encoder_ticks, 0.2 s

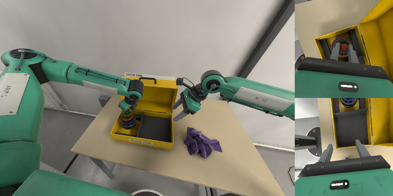R joints 93 42 -84 118 -75 70 -20, 485 -54 263, -4 47 -88, 100 9 1, 68. L joints 110 38 -115 120 81 -94 -36, 520 227 194, 20 42 -88, 90 -43 0, 25. Torso joints 629. Base. Camera 139 17 630, 75 15 -64, 20 -98 0
3103,2526,1098,3386,1189,2843,1817,68,3302,2475,741,3417,2973,976,1642,25,629,0,0,2048

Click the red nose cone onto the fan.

3102,2526,1097,3388,1188,2842,1817,68,3272,2465,716,3416,2937,1001,1666,0,629,0,0,2048
